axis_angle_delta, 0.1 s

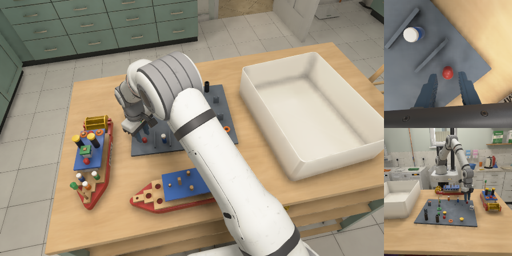R 625 276 48, 0 1 -100, -72 69 0, 33. Base. Camera 49 156 796, 60 -8 -79, -18 -98 -5

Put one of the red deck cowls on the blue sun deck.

position: -0.1 -0.1 -1.8
base: 0.0 0.0 0.0
